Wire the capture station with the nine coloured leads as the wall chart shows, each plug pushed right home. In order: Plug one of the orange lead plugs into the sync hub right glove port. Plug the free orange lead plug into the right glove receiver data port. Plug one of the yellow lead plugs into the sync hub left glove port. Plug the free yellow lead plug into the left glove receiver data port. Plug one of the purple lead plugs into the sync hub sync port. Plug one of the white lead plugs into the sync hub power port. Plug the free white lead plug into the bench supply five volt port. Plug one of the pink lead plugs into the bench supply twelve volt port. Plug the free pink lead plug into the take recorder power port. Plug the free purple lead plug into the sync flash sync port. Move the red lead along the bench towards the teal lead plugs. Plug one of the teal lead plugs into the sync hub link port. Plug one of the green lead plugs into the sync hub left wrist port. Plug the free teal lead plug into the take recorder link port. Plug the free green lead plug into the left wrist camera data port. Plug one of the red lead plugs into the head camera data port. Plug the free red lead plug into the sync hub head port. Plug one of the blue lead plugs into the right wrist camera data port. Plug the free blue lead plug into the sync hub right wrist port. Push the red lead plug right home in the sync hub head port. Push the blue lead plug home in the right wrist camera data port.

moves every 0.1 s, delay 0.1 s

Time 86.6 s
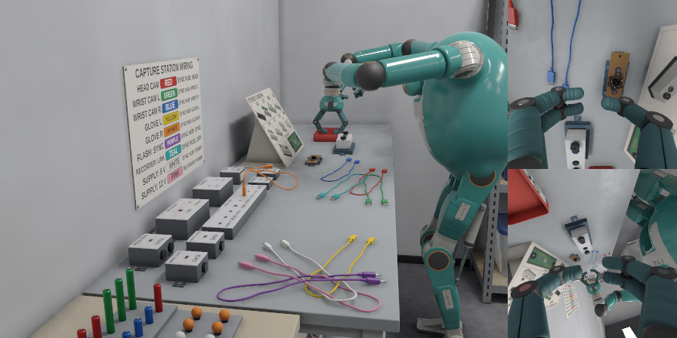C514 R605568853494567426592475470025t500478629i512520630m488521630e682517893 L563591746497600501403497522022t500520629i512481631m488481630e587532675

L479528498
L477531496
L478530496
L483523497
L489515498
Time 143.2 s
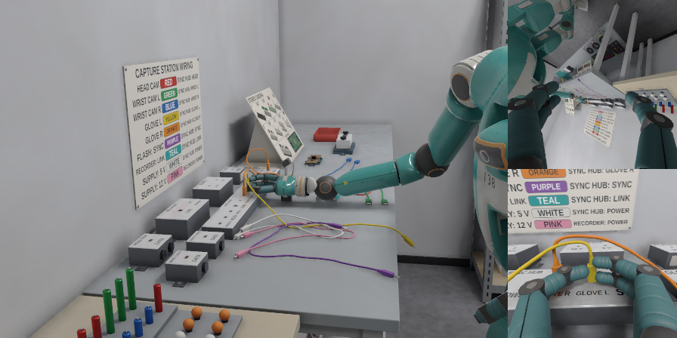C514 R488604632403499525525497597005t500487629i512508632m488511632e613583600 L568568380488567573411525462121t500570647i512432648m488432648e646542350

hold
hold
R500507500t500511493i500490494m500489494 Lt500492499i500508499m500508499
R501501500t500500499i500499500m500499500 Lt500488500i500511500m500511500
R501499500500500499500t500498500i500502500m500501500 Lt500489499i500511499m500511499
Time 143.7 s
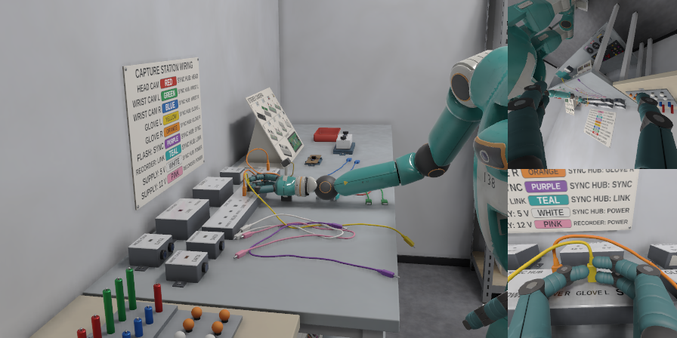C514 R488604632403500525525497597005t500487629i512508632m488511632e614584600 L568568380488567573411525462121t500570646i512432647m488432647e646542350

Rt500497500i500503500m500503500 Lt500491499i500510499m500511499
Rt500496500i500505500m500504500 Lt500493500i500511500m500511500
Rt500494500i500510499m500506499 Lt500494500i500512500m500512500
R502499500t500497500i500507499 Lt500494500i500512500m500513500
R505499499t500499500m500502499 Lt500493500i500512500m500512500
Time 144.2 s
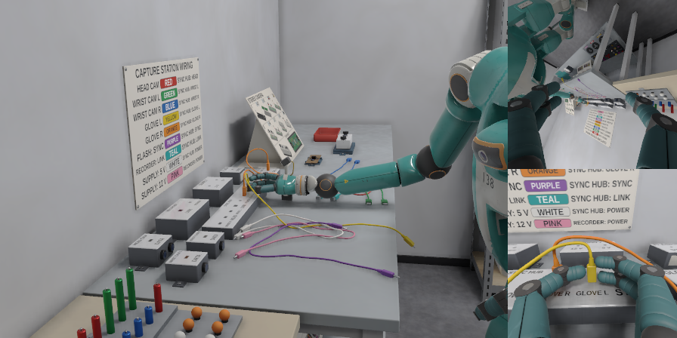C514 R488604632403500525525497597018t500481629i512515632m488516632e615584599 L568567380488567573411525462090t500557646i512449647m488450647e646542350

R510496497t500501500i500501499 Lt500492500i500512500m500512500
R514491496 Lt500492500i500512500m500512500
R517485495499500499500 Lt500491500i500512500m500512500
R517479493498499498500 Lt500491500i500512500m500512500
R517477492496497494500e509522466 Lt500491500i500512500m500512500
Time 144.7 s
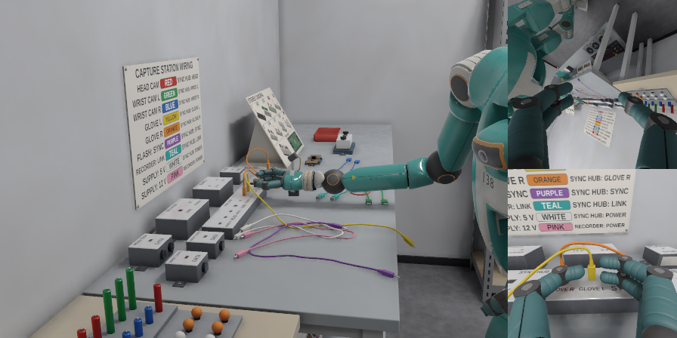C514 R495598630403502525525498597019t500481629i512517631m488517631e623590591 L568567380488567573411525462060t500545646i512467647m488468647e646542350

R517479493493497490500e502517471 Lt500489500i500512500m500511500
R516485495490497484500e497507488 Lt500488500i500505500m500505500
R514491496487496480500e495496508 Lt500488500i500505500m500504500
R512491496486495478500e495487523 Lt500488500
R511492495485494478500 Lt500496499i500505499m500504499
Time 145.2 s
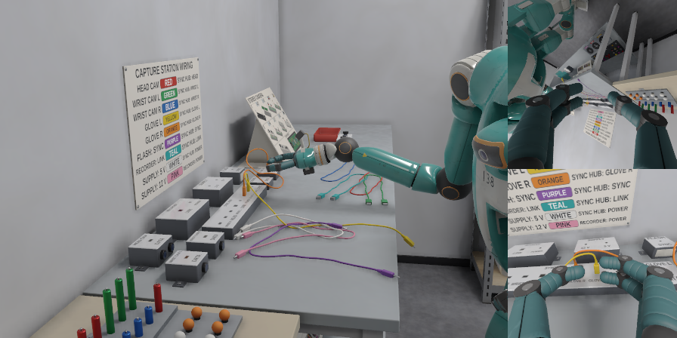C514 R504589627406531516519509598019t500482629i512517631m488517631e622592589 L568568380488567573411525462032t500528646i512479647m488479647e646542350

R511492495485495477500 Lt500486495i500513496m500513496
R511491495485495477500 Lt500497499i500502499m500501499
R512492494485494478500 Lt500488497i500507498m500507498
R511492494486494478500 Lt500502502i500493502m500494502
R511492495486496478500e478470524 Lt500503502i500494502
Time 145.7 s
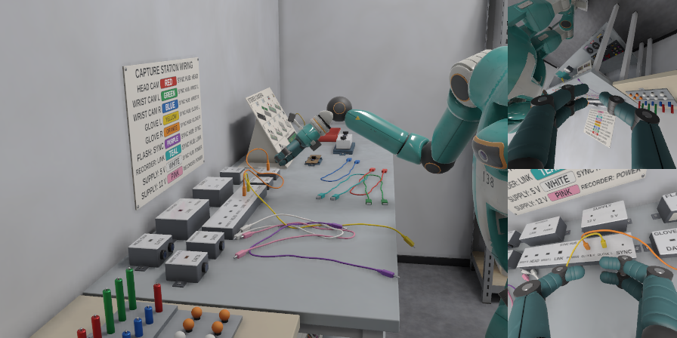C514 R511586624428569494517527595019t500482629i512517631m488517631e615575607 L568567380488567573411525462011t500515643i512488645m488487644e646542350

R511492495485499479500
R511492494486504480500
R512493494487508480500
R512493494487512481500e491476512
R512494494488515482500e499470515
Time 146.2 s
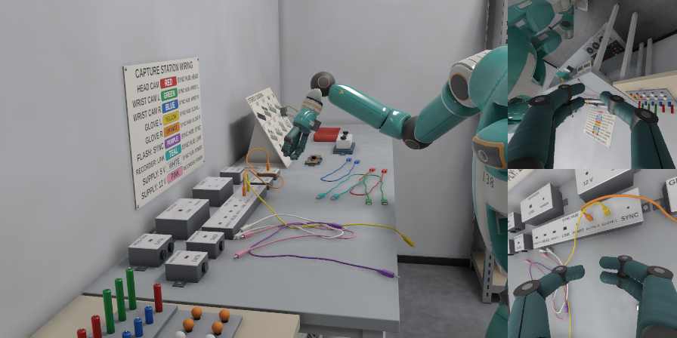C514 R518582621458588477537540584019t500482629i512517631m488517631e606562615 L568568380488567573411525462022t500520645i512481647m488481646e646542350

R513494494488515482500e501468515
R513494494488515482500e500468513
R512494494488516482500e500468511
R512494494488516482500e499466510
R512495494488516482500e499467508
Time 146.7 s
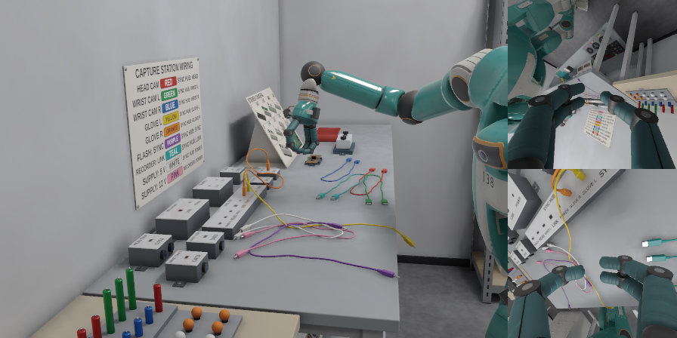C514 R526578617482592466573536559019t500482629i512517631m488517631e606544622 L568567380488567573411525462022t500520645i512481647m488481646e646542350

R512494494488516482500e498470506
R513493495488516482500e497471504
R513495495488516482500e497480502
R513495494488516482500e495487501
R513494494488515483500e497486501
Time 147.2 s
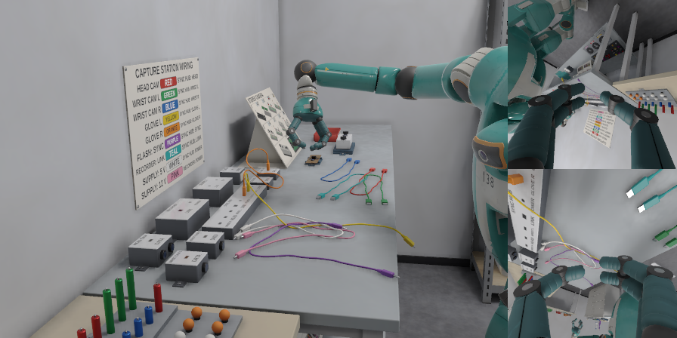C514 R533575614500586449595515526019t500482629i512517631m488517631e604531624 L568568380488567573411525462022t500520645i512481647m488481646e646542350

R513495495488515482500e499486500
R512495495488515482500e497487500
R509496496489515484500e498491500
R506499498491513486500
R503499499493509489500
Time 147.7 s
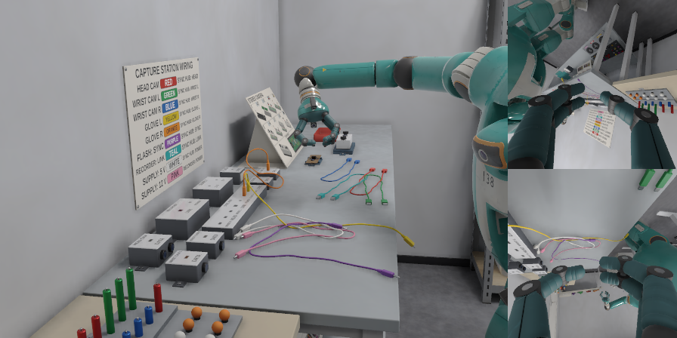C514 R540572611509572431599484497019t500482629i512517631m488517631e603525624 L568568380488567573411526462022t500520645i512481647m488481646e646542350

R501499500495506493500
hold
hold
hold
L499501499
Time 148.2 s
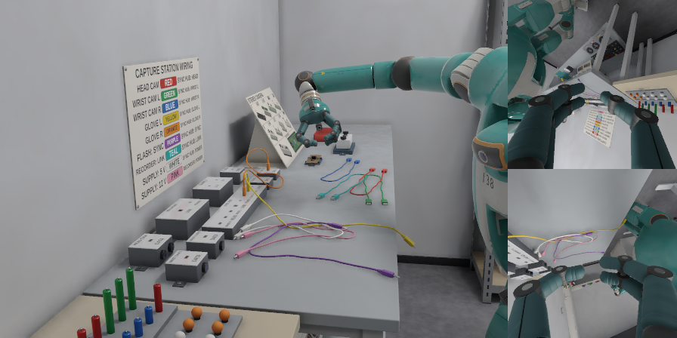C514 R540572611510567426596475490019t500482629i512517631m488517631e602526624 L568568380488567573411525462022t500520645i512481647m488481646e646542350

L498503498498498500500
L496506496497495500500
L494508493495493500500
L492510490494491501500
L490512487492489501500
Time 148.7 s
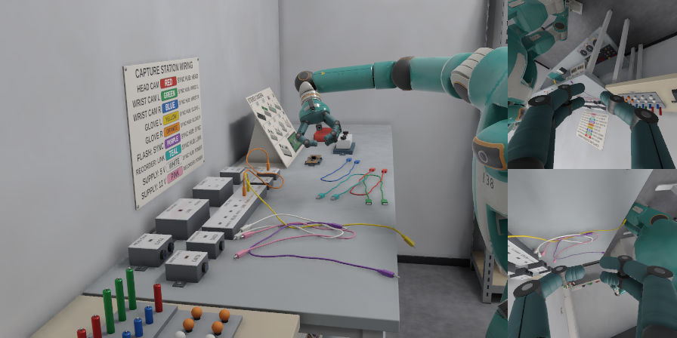C514 R540572611510567426596475491019t500482629i512517631m488517631e602526624 L565571376480572567415522452022t500520645i512481647m488481646e648542350

L489514484491487502500e508500500
L487514480489486503500e509501500
L485513476488484504500e510499500
L485513473487483506500e512498499
L484508470486482509500
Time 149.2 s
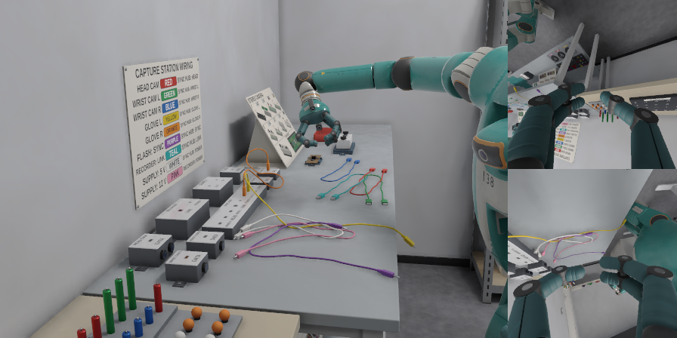C514 R540572611510567426596475491019t500482629i512517631m488517631e602526624 L557579363460582542432504427022t500520645i512481647m488481646e653541350

L484506468486482510500
L483499467486483513500
L483494468485485516500
L484487471485487518500
L485480476486490520500e516493499
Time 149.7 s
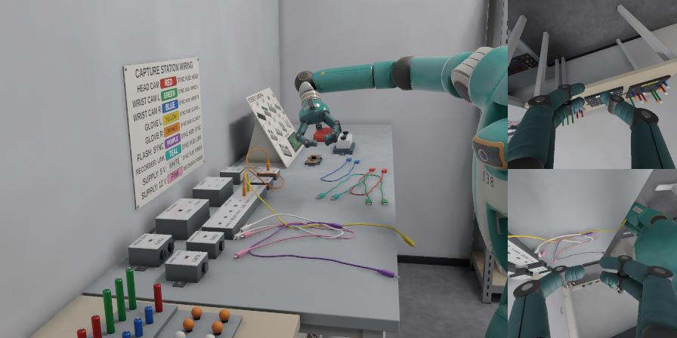C514 R540572611510567426596475491019t500482629i512517631m488517631e602526624 L548577345433575503460467415022t500520645i512481647m488481646e661539350

L486473482486493522500e516491499
L487467492487497524500e515491500
L489461503488503525500e515492501
L492460515488508525500e514492501
L496461527489512524500e512494501
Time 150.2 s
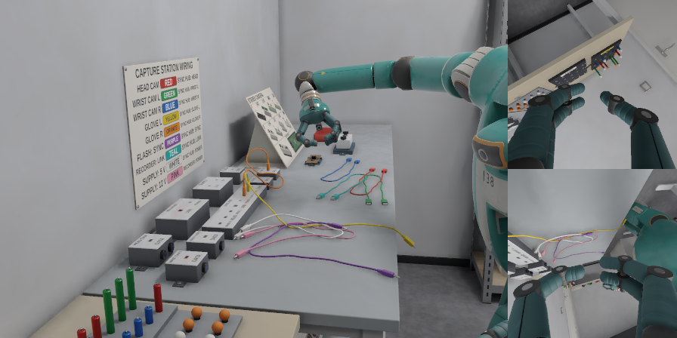C514 R540572611510567426596475491019t500482629i512517631m488517631e602526624 L541555344406533489484431430022t500520645i512481647m488481646e669534350

L501461538490517523500e513493501
L507463547490521521500e512493501
L514469554489525518500
L520477557488527515500e511494501
L526483557487528513500e508497502
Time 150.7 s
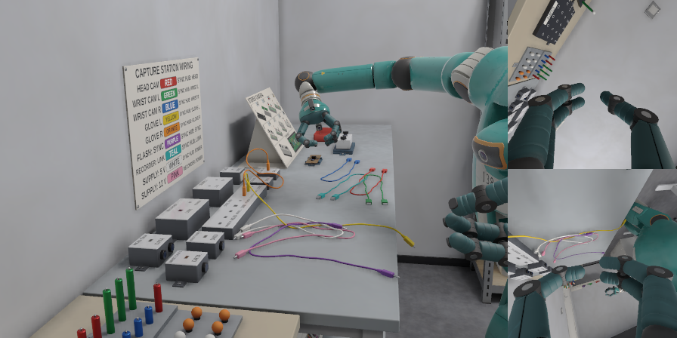C514 R540572611510567426596475491019t500482629i512517631m488517631e602526624 L546538374405503530483413454022t500520645i512481647m488481646e675530351

L531493556487528509500e507499502
L536501552485529506500e507499502
L539512545483528503500e508497501
L542518538481527500500e506498502
L542527530480525497500e506499501
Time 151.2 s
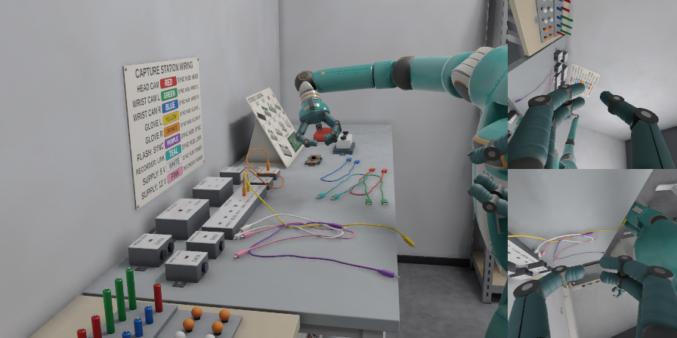C514 R540572611510567426596475491019t500482629i512517631m488517631e602526624 L564542400429513569473404490022t500520645i512481647m488481646e680529352

L542530521479523496500e506499502
L541538512478520492500e506499501
L540535503477518491500e506495501
L539541495477516489500e505498501
L536535487477513490500e505498502
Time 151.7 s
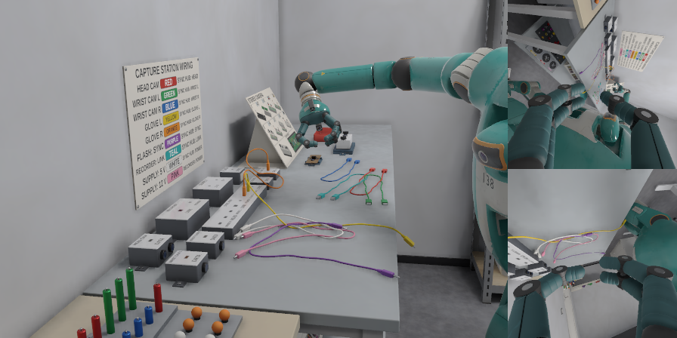C514 R540572611510567426596475490019t500482629i512517631m488517631e602526624 L588562406463553576463416540022t500520645i512481647m488481646e684528353

L533534481477510488500e506496501
L530531477477508488500e503497501
L528526473478506489500e503497501
L525521471479504489500e503496501
L523518471480502489500e502498500
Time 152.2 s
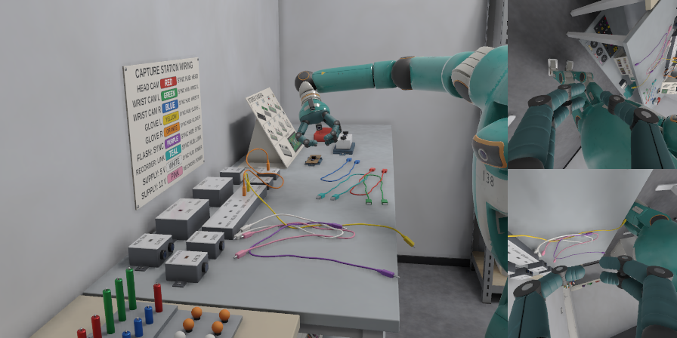C514 R540572611510567426596475491019t500482629i512517631m488517631e602526624 L606579393488585551455449573022t500520645i512481647m488481646e687527354

L519513472482501491500e502497501
L517510474484501492500e502496501
L515507476485500493500e502496501
L512504479487499494500e502498500
L510502483490499496500e501498501
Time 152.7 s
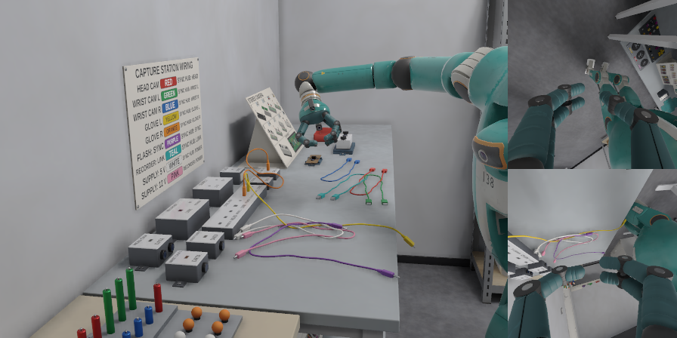C514 R540572611510567426596475491019t500482629i512517631m488517631e602526624 L616584377504597523449482584022t500520645i512481647m488481646e688527355

L507501487492499497500e501498500
L506502490494500497500e500498500
L503501494497500498500e500499500
hold
L500499500499500500500
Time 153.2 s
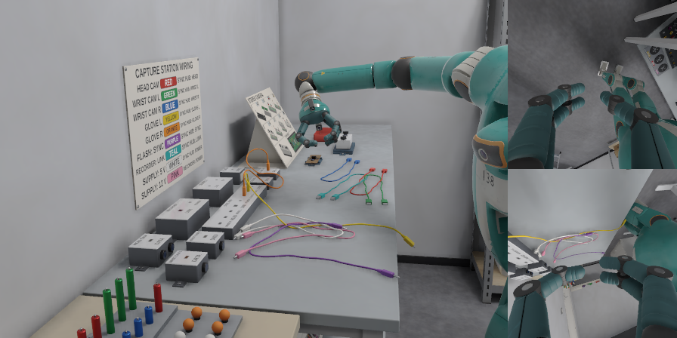C514 R540572611510567426596475490019t500482629i512517631m488517631e602526624 L619584374507598516448490585022t500520645i512481647m488481646e689526355

hold
hold
hold
B500498498
B499495494
B497490488
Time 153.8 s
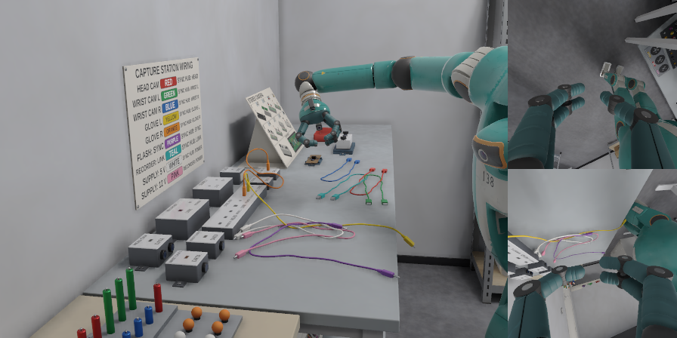C514 R541572612510567426596475490019t500482629i512517631m488517631e603526625 L618584374507599515449490585022t500520645i512481647m488481646e688526355

B496486483
B495482479
B493479475
B492475470
B492472466
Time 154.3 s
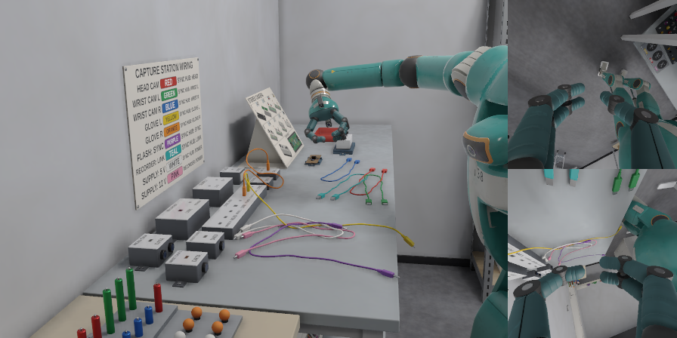C514 R552572632503567426595475481019t500482629i512517631m488517631e615526639 L608584388509599515457490590022t500520645i512481647m488481646e676526363

B491469463
B490467461
B489466458
B488465456
B488464456
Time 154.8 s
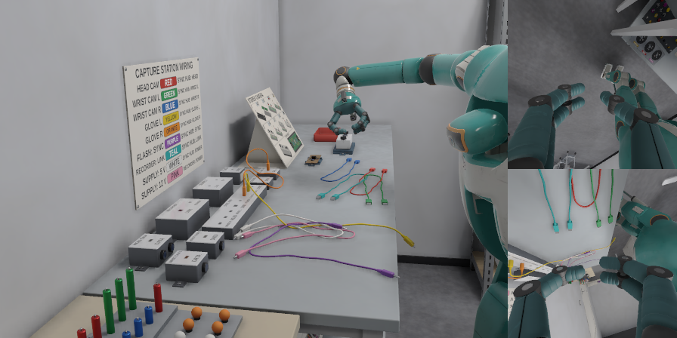C514 R573572660493567426592475468019t500482629i512517631m488517631e639526660 L594584411511599513469491595022t500520645i512481647m488481646e656526378

B489463456
B489463456
B489464456
B489466458
B489468460
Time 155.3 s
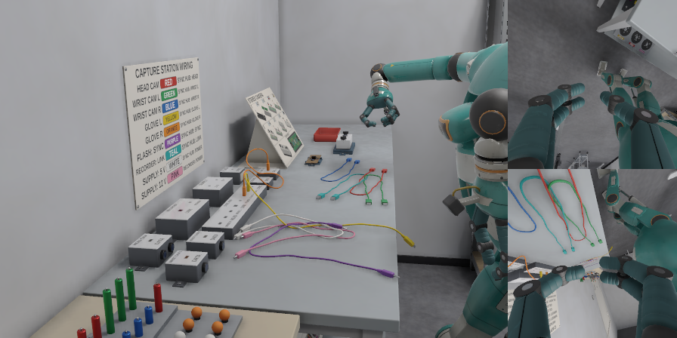C514 R604572690480567428585475453019t500482629i512517631m488517631e669526679 L582584441513599511486491599022t500520645i512481647m488481646e637526398

R500500499 B490470463
B492472466
B493475470
B494478474
B495482478
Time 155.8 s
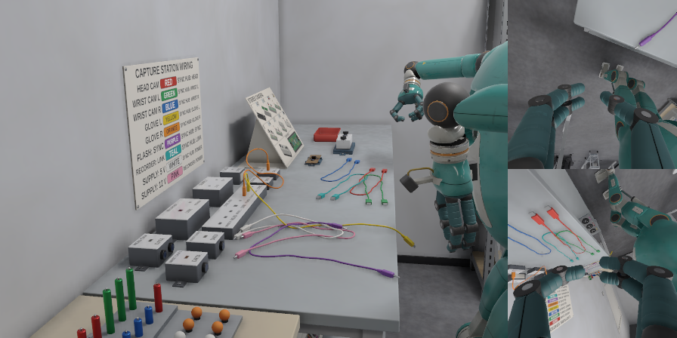C514 R631572710471567432578475442019t500482629i512517631m488517631e692526689 L576584466514599509499491600022t500520645i512481647m488481646e626526415

B496486483
B497490488
B498494493
B499497497
B500497500
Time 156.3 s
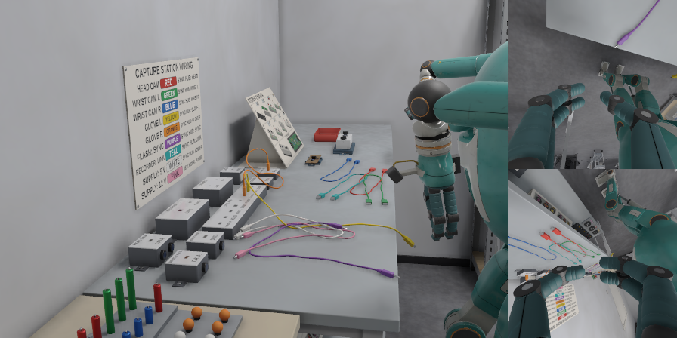C514 R642572716467567433575475439019t500482629i512517631m488517631e700526692 L575584475515599509504491599022t500520645i512481647m488481646e623526420

B502494500
B503490500
B503486499
B503482499
B504479500
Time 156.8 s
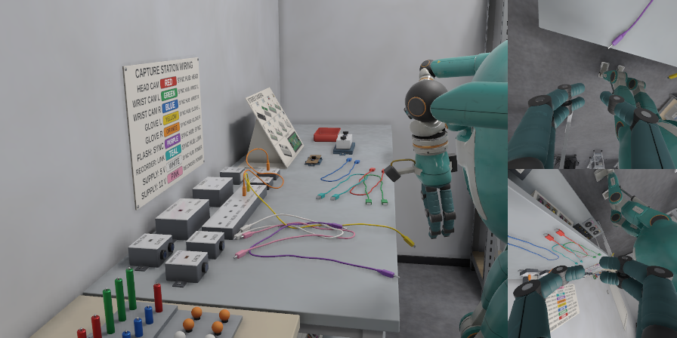C514 R642572722467567433575475438019t500482629i512517631m488517631e701526698 L575584481515599509504490599022t500520645i512481647m488481646e623526427

B505476500
B506473499
B506470499
B507468500
B507466500
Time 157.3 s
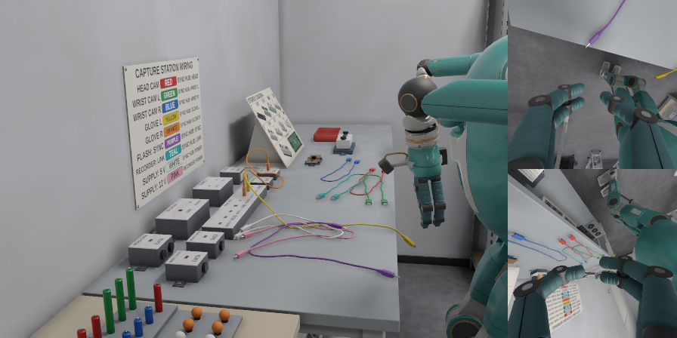C514 R643572736467567433575475438019t500482629i512517631m488517631e702526714 L576584495515599509504490599022t500520645i512481647m488481646e624526442

B507465499
B507464499
B508463499
B508462499
B508462499
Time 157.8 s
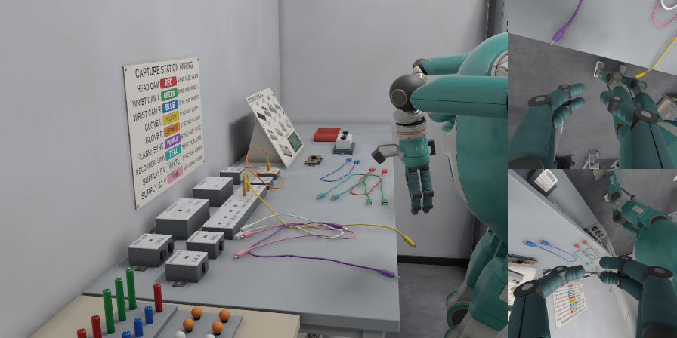C514 R645572759467567434575475438019t500482629i512517631m488517631e704526735 L577584518515599509505490599022t500520645i512481647m488481646e625526463

B508463499
B508464499
B507465500
B507466500
B507468499
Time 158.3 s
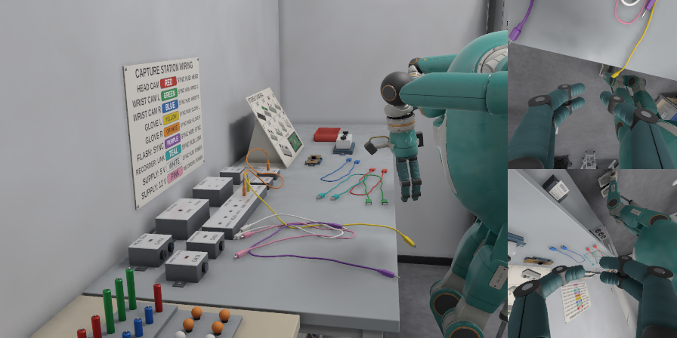C514 R646572777467567434574475438019t500482629i512517631m488517631e705526755 L578584537515599509505491599022t500520645i512481647m488481646e625526484

B506470499
B505473500
B505476500
B505479499
B504482499
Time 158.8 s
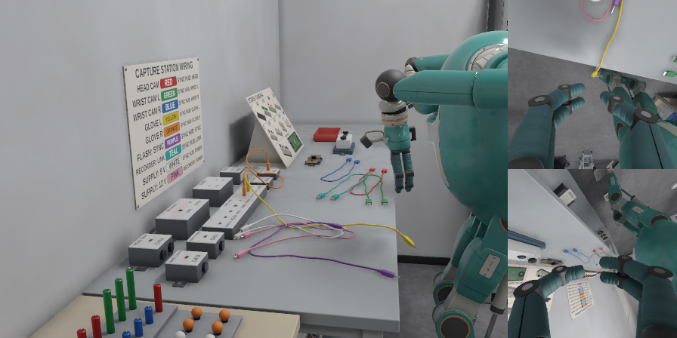C514 R648572793467567434574475438019t500482629i512517631m488517631e706526770 L579584553515599509505491599022t500520645i512481647m488481646e626526499

B503486500
B502490500
B501494500
hold
hold
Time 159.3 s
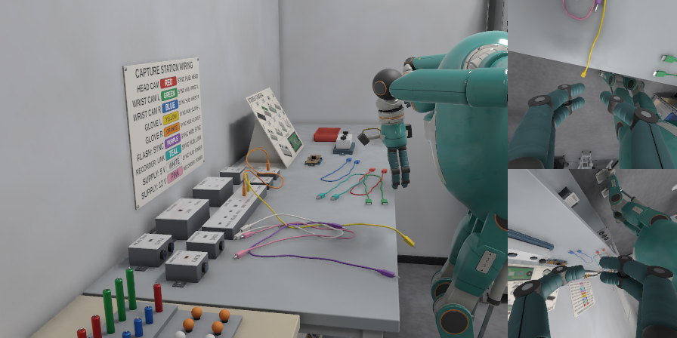C514 R648572799467567434574475438019t500482629i512517631m488517631e707526775 L579584559515599509505491599022t500520645i512481647m488481646e626526504

hold
hold
hold
L503507499
L506516496
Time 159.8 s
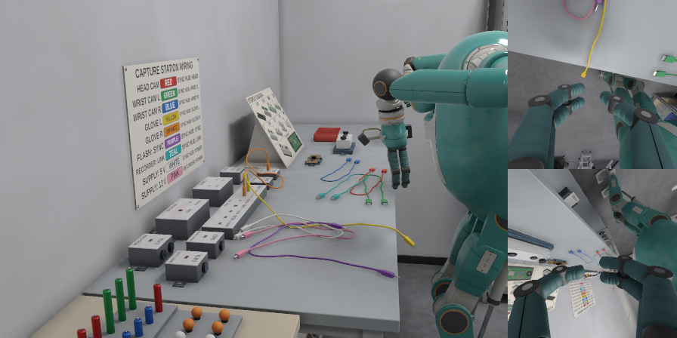C514 R648572799467567434574475438019t500482629i512517631m488517631e707526774 L579584559515599509505491599022t500520645i512481647m488481646e627527503

L510526493501499500500
L513533492501498500500
L513535493
L510534495500499501500
L505530498
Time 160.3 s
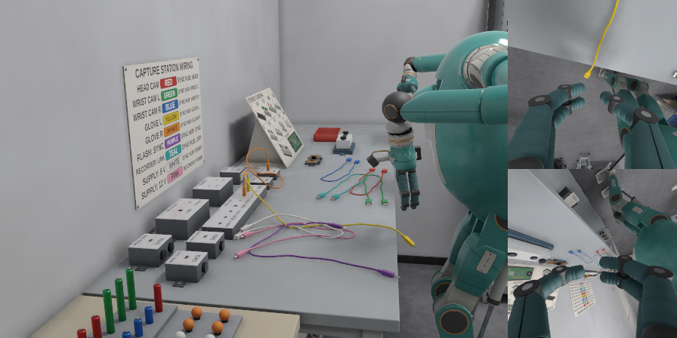C514 R648572799467567434574475438019t500482629i512517631m488517631e707526774 L585601555515598510503490599022t500520645i512481647m488481646e635534503

L502525499500500500500
L500518500
L500512500
L500506501
hold
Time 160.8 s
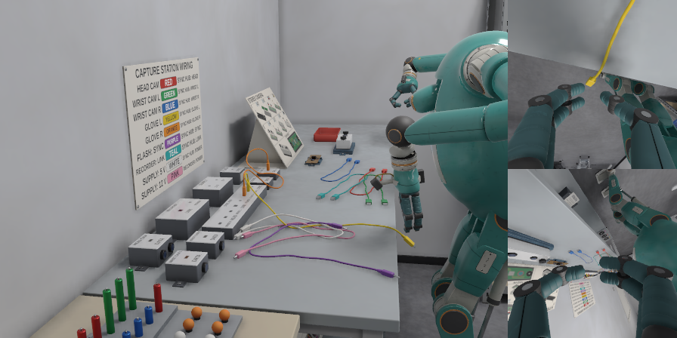C514 R648572799467567434574475438019t500482629i512517631m488517631e707526774 L586612555515598510503490599022t500520645i512481647m488481646e635538503

hold
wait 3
L499499499
hold
hold
hold
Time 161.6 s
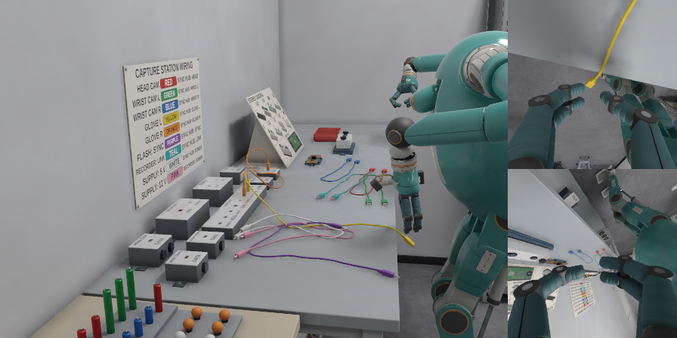C514 R648572799467567434574475438019t500482629i512517631m488517631e707526774 L586611554514599510503490599022t500520645i512481647m488481646e635538503

L500504501
L500508502
L499511502499500499500
L499512503
L500511502
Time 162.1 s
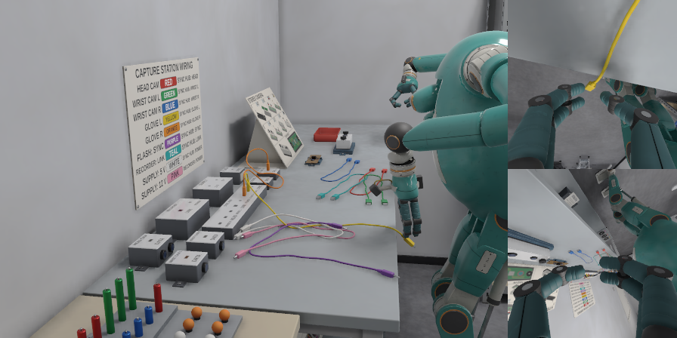C514 R648572799467567434574475438019t500482629i512517631m488517631e707526774 L586616555515598509503491600022t500520645i512481647m488481646e633540504

L500510501
L500508500
L500506500
L500503501
hold
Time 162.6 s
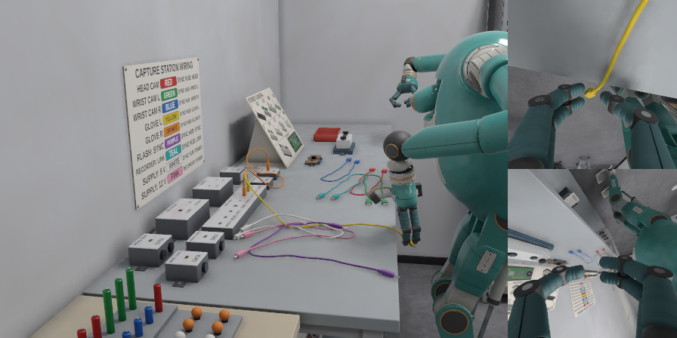C514 R648572799467567434574475438019t500482629i512517631m488517631e707526774 L586620555515598509503491600022t500520645i512481647m488481646e632543505

L500500500
hold
Lt500496500i500504500m500504500
Li500505500
Lt500495500i500505500m500504500
Lt500496500i500505500m500504500
Lt500496500i500505500m500504500
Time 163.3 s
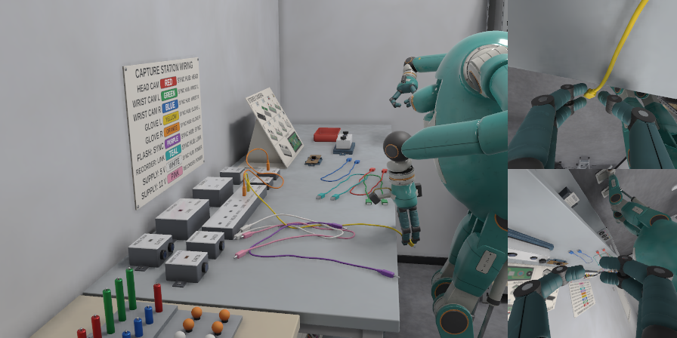C514 R648572799467567434574475438019t500482629i512517631m488517631e707526774 L586620555515598509503491600012t500515645i512486647m488486646e632543505

Lt500496500i500505500m500504500
Lt500498500i500501500m500505500
Lt500501500m500505500
Lm500505500
Lm500505500
